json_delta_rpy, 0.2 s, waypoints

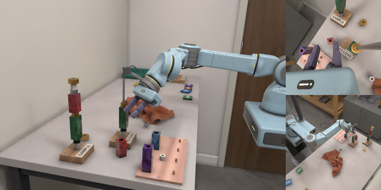R 619 388 141, 53 53 -66, 70 -71 0, 36. Base. Camera 420 1055 399, 21 -93 -29, -97 -23 3

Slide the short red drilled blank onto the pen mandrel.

{"arm": {"position": {"x": 3.9, "y": 9.5, "z": -41.0}, "rotation": {"roll": 0.1, "pitch": -0.1, "yaw": 0.2}}, "base": {"forward": -0.1, "left": 0.0, "turn_left": 0.0}}
